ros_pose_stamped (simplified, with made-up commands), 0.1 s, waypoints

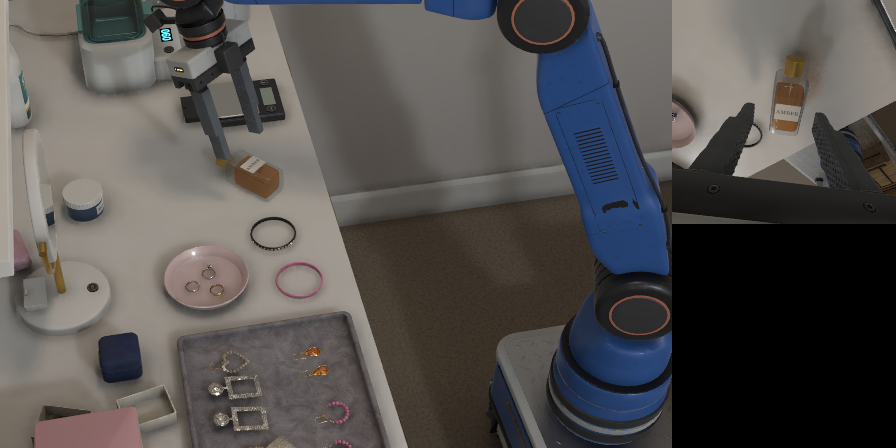R 889 -266 850, -20 23 -95, -75 -66 0, 66. Camera 1044 1028 1943, -17 -69 -70, -98 21 2
pose: {position: {x: 0.8892, y: -0.2660, z: 0.8497}, orientation: {x: -0.901, y: 0.407, z: 0.139, w: 0.063}}
gripper: {position: 0.0657}

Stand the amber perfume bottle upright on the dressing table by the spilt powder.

pose: {position: {x: 0.8718, y: -0.2521, z: 0.8197}, orientation: {x: -0.901, y: 0.407, z: 0.139, w: 0.063}}
